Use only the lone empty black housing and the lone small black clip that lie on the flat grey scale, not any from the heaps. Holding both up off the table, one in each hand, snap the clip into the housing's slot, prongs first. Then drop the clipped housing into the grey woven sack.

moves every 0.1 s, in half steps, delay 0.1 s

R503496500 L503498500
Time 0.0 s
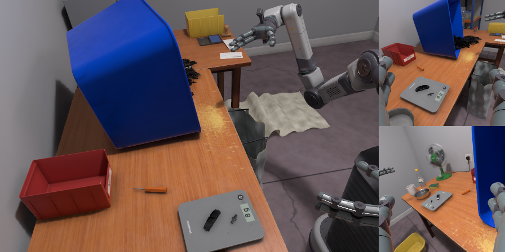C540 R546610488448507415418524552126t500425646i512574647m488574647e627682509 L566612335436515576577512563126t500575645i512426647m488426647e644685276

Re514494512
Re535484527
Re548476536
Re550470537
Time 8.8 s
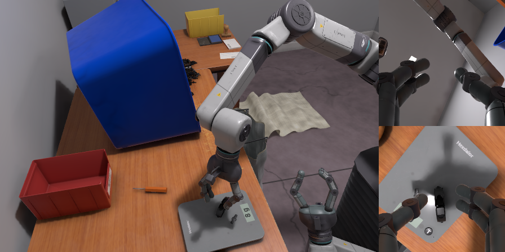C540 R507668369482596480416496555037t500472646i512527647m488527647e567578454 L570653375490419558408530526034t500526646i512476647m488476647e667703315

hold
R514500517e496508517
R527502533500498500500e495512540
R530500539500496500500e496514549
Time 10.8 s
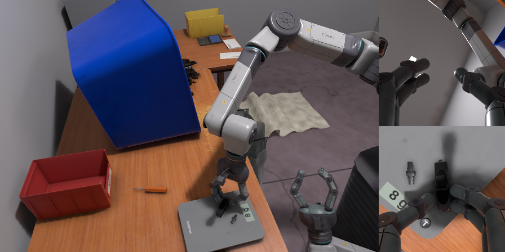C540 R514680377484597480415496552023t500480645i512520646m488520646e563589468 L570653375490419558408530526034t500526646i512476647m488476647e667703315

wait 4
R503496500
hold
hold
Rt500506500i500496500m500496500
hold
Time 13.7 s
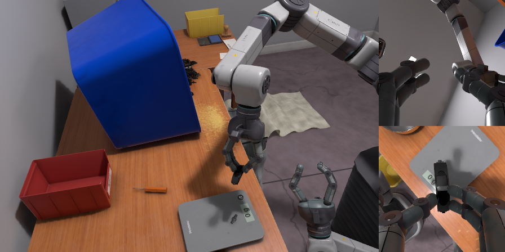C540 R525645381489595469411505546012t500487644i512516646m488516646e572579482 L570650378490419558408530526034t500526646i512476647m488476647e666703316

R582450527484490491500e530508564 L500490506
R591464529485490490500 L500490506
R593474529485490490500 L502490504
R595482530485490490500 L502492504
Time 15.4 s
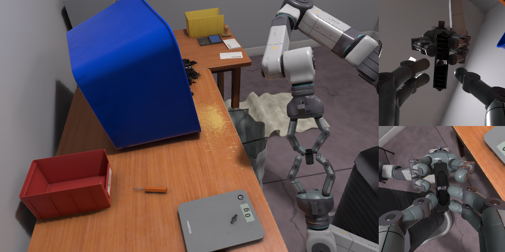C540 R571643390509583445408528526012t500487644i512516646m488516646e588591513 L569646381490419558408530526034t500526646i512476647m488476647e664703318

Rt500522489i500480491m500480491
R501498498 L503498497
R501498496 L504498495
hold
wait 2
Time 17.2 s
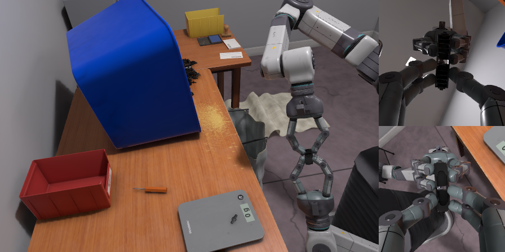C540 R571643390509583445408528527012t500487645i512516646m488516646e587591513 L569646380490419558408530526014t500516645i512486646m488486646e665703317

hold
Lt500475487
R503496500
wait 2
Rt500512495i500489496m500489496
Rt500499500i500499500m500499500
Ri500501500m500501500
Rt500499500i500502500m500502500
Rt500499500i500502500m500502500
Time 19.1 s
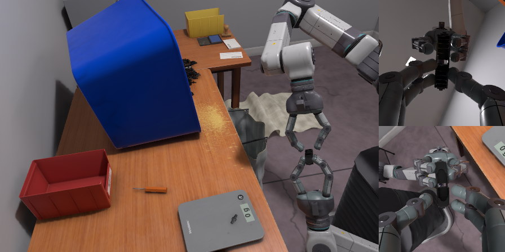C540 R570640392509583446408528528025t500478645i512521647m488521647e589590514 L569646380490419558408530526012t500515645i512486646m488486646e665703317

R448472485517504501500
R431490460524506502500e452448418
R420504446529506503500e444444393
R417508443527506505500e449452384
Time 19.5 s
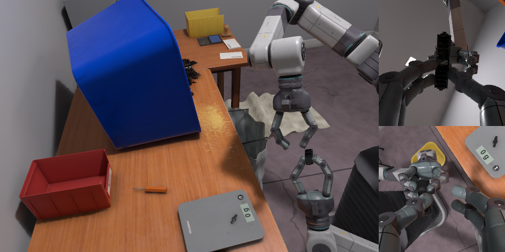C540 R557636388507590458409523534025t500478645i512521647m488521647e584583505 L569646380490419558408530526012t500515645i512486646m488486646e665703317

R417510443527508505500
R420518446527508505500
R423530448527506505500
R426544451525506505500e467504384
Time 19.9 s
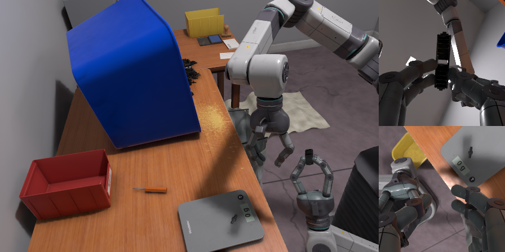C540 R539640376504597477411513543025t500478645i512521647m488521647e573575480 L569646380490419558408530526012t500515645i512486646m488486646e665703317

R435556456520506504500
R446568462517506504500
R458572472515504504500
R470570480510504503500
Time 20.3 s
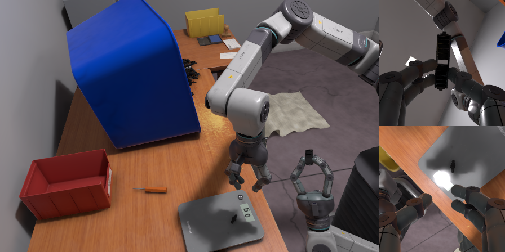C540 R525653367502600492412505547025t500478645i512521647m488521647e567578457 L569646380490419558408530526012t500515645i512486646m488486646e665704317

R476566485509502502500
R482558490506502502500e486532457
R486548491506502502500
R490536494
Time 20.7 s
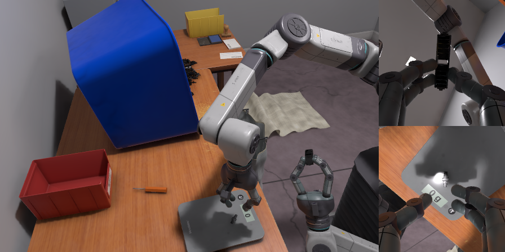C540 R520667364501600499413501549025t500478645i512521647m488521647e564586447 L569646380490419558408530526012t500515645i512486646m488486646e665703317

R494526495502500501500
hold
hold
hold
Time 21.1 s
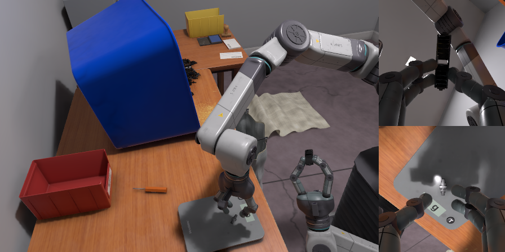C540 R518672363500600500413500549025t500478645i512521647m488521647e563589443 L569646380490419558408530526012t500515645i512486646m488486646e665703317

hold
R502498501
hold
R500498503
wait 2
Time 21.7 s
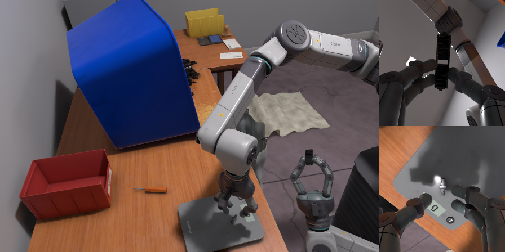C540 R518672363500600500413500549025t500478645i512521647m488521647e563589443 L569646380490419558408530526012t500515645i512486646m488486646e665703317

hold
R502514501500506500500t500501500i500498500m500499500
R500528503500512500500t500508497i500493498m500493498
R500532503500510500500t500502500i500498500m500498500e488534498
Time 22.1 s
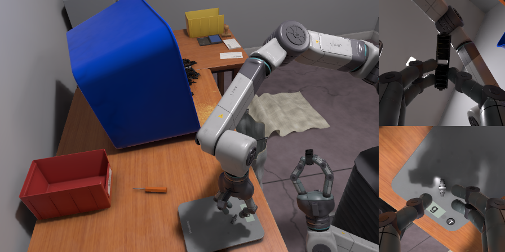C540 R518676364500600500415500553021t500480645i512518646m488519646e562591443 L569646380490419558408530526012t500515645i512486646m488486646e665703317

R502526501500506500500t500508497i500493498m500493498e490532499
R503522503t500498502i500502501m500502501e493526499
R503514500m500502501
R503506500t500496502
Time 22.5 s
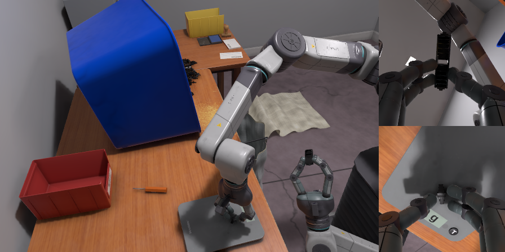C540 R518680364500600500417500555016t500483644i512516646m488516646e561594444 L569646380490419558408530526012t500515645i512486646m488486646e665703317

hold
hold
Rt500505500i500495500m500495500
hold
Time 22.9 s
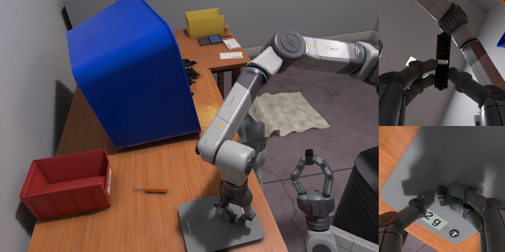C540 R518681364500600500417500555020t500481645i512518647m488518647e561595444 L569646380490419558408530526012t500515645i512486646m488486646e665703317

Rt500505500i500495500m500495500
Rt500505500i500495500m500495500
Rt500505500i500495500m500495500
Rt500505500i500495500m500495500
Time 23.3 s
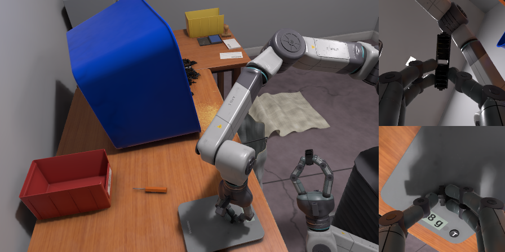C540 R518681364500600500417500555007t500487646i512512647m488512647e561595444 L569646380490419558408530526012t500515645i512486646m488486646e665703317

Rt500501500i500499500m500499500
Rt500505497i500497498m500497498
Rt500506497i500496498m500496498
Rt500507497i500495498m500495498
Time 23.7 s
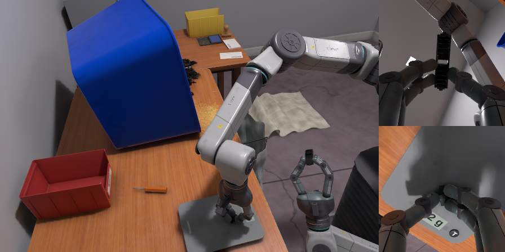C540 R518681364500600500417500555004t500489645i512510647m488510647e561595444 L569646380490419558408530526012t500515645i512486646m488486646e665703317

hold
Rt500505498
hold
hold
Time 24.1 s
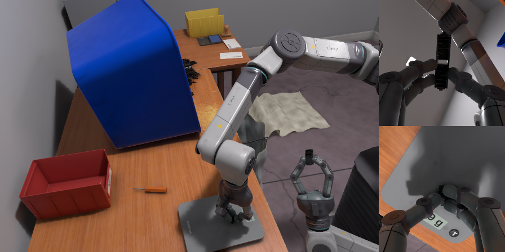C540 R518681364500600500417500555000t500492644i512509646m488509646e561595444 L569646380490419558408530526012t500515645i512486646m488486646e665703317

hold
hold
R502498501t500503499i500498499m500498499
R502494501i500497499m500497499
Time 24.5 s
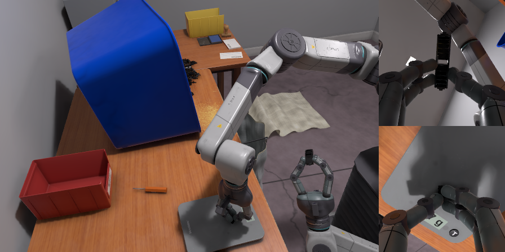C540 R518681364500600500417500555000t500493643i512507645m488507645e561595444 L569646380490419558408530526012t500515645i512486646m488486646e665703317

R502490501t500504499i500496499m500496499
R502484501t500505498
R506474502497500500500t500506497i500495498m500496498
R507462504496498499500t500507497m500495498
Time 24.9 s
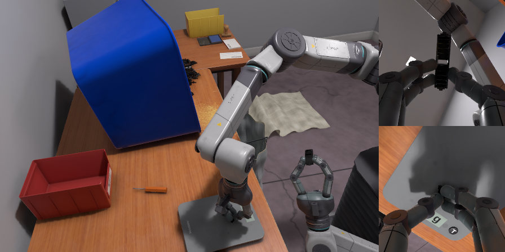C540 R518679364500600500417500555000t500494644i512507646m488506646e561594444 L569646380490419558408530526012t500515645i512486646m488486646e665703317

R510446506495498496500
R512430507495496496500
R514414509494496495500
R517404511492494494500e512468526
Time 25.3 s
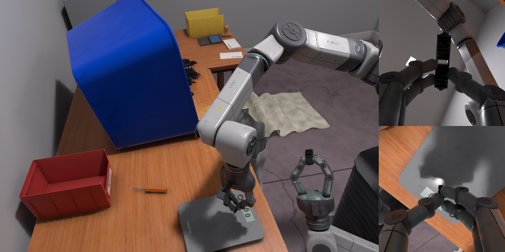C540 R520666365502600496416504553000t500494644i512507646m488506646e562590448 L569646380490419558408530526012t500515645i512486646m488486646e665703317

R520398514491494492500
R526400516489492491500
R538408524488492490500
R550418531483490489500
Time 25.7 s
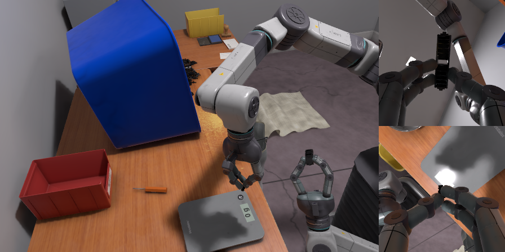C540 R524645368508599489413513548000t500494644i512507646m488506646e565582456 L569646380490419558408530526012t500515645i512486646m488486646e665703317

R563430540482488487500e515490575
R574446546482488485500e515500581
R581464550480488483500e516514589
R584480552480486483500e518524591
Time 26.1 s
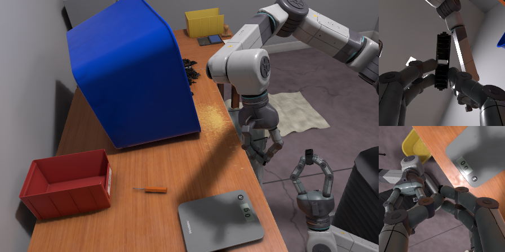C540 R539632376519595476412527538000t500494644i512507646m488506646e569580473 L569646380490419558408530526012t500515645i512486646m488486646e665703317

R582486551482486485500
R581490547482488485500
R572496539483490486500
R562504532486490488500e519528552
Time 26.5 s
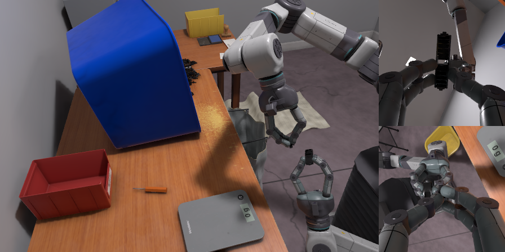C540 R558629388532588464412542524000t500494644i512507646m488506646e575587496 L569646380490419558408530526012t500515645i512486646m488486646e665703317

R551516517489492491500
R537526502494494492500
R524530494497496495500
R513526490
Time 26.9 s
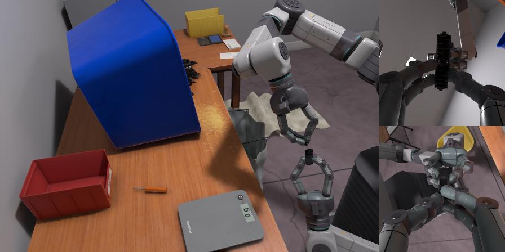C540 R566633390538584461414548517000t500494644i512507646m488506646e577591501 L569646380490419558408530526012t500515645i512486646m488486646e665703317

R507512495
R504502498500500500500
hold
hold
hold
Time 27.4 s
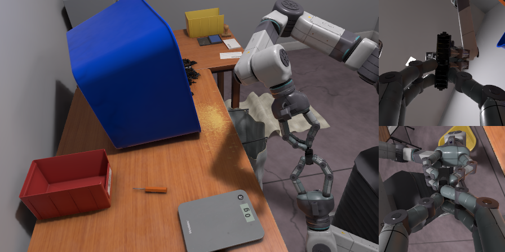C540 R567636389539583461414548517000t500494644i512507646m488506646e576592501 L569646380490419558408530526012t500515645i512486646m488486646e665703317

hold
R503496497
hold
R503496497
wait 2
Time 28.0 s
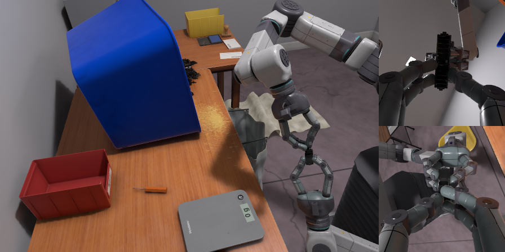C540 R567636389539583461414548517000t500494644i512506646m488506646e576592500 L569646380490419558408530526012t500515645i512486646m488486646e665703317

hold
R503500500
R504504498
R504506498
R504506495
R504504495498500499500
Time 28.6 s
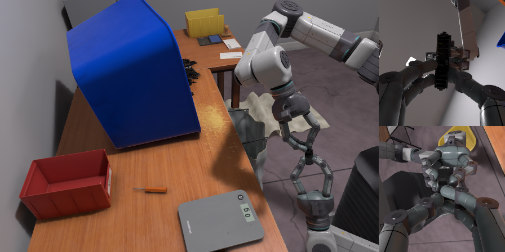C540 R567637388539583461414548517000t500494644i512507646m488506646e576593500 L569646380490419558408530526012t500515645i512486646m488486646e665703317

R505502497
R504502498
R503502497
R503498500
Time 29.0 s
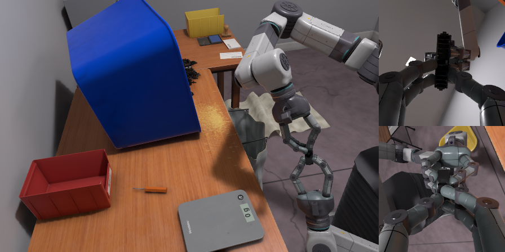C540 R568638388539583460414549516000t500494644i512507646m488506646e575593500 L569646380490419558408530526012t500515645i512486646m488486646e665703317

R503496500
hold
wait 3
R501498498
R500498500
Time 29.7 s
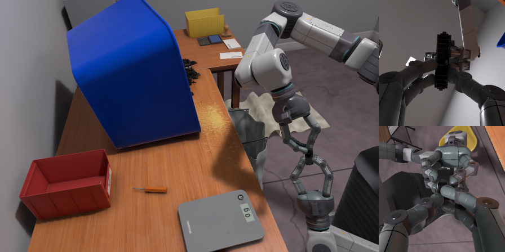C540 R568638388539583460414549516000t500494644i512507646m488506646e575594500 L569646380490419558408530526012t500515645i512486646m488486646e665703317

R498500499
R498500499500500503500
R500500500503500505500
R503498500504502511500
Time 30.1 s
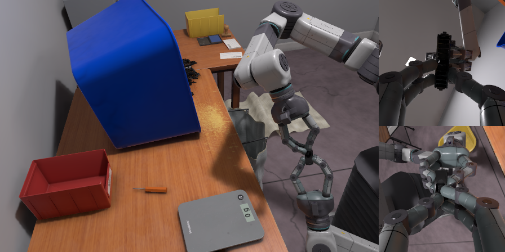C540 R567639388538584461413547517000t500494644i512506646m488506646e575593500 L569646380490419558408530526012t500515645i512486646m488486646e665703317

R504496498504504514500
R507496498504506517500
R508496496506506518500
hold
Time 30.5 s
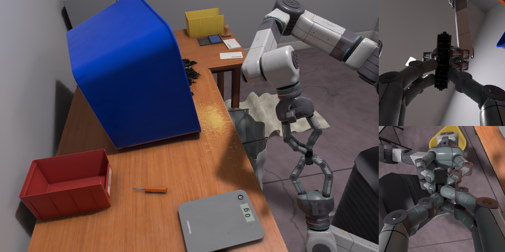C540 R567639388528588462410538521000t500493644i512506645m488506646e576591500 L569646380490419558408530526012t500515645i512486646m488486646e665703317

hold
hold
hold
R503498500
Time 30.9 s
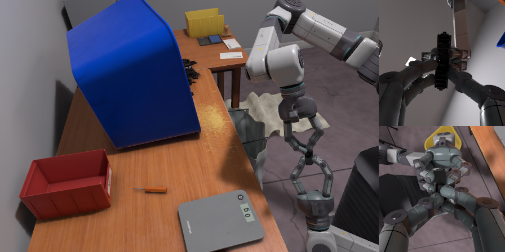C540 R567639388526589463409535522000t500494644i512506645m488506646e577589500 L569646380490419558408530526012t500515645i512486646m488486646e665703317

R504500498502500501500t500502498i500499499m500499499
Rt500493500i500507500m500507500
Rt500488501i500512501m500512501
Rt500488502m500513502
Rt500490502m500508501 Lt500476488i500520491
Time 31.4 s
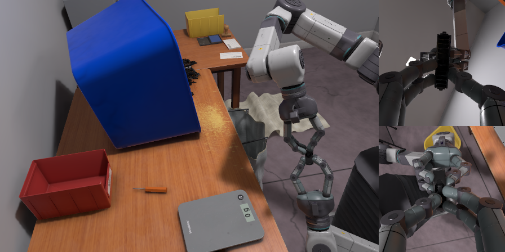C540 R568639388525590464409535522005t500489644i512511645m488511645e577589500 L569646380490419558408530526012t500515645i512486646m488486646e665703317

R499494502t500496501
R492494504502500501500t500499500m500501500
R484498507504500501500
R481504507506500502500
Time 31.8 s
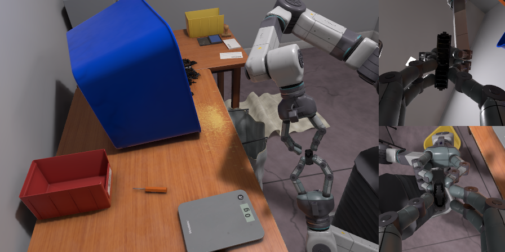C540 R566639388525590464409534522021t500480646i512518646m488519647e577589500 L569646380490419558408530526012t500515645i512486646m488486646e665703317

R486504504
R496504499
R503506497
R504506495
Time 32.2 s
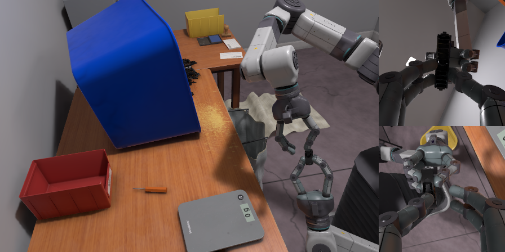C540 R563640389524591466409533523021t500481645i512518646m488519647e576589499 L569646380490419558408530526012t500515645i512486646m488486646e665703317

R504506495
R504506495
hold
R504504498
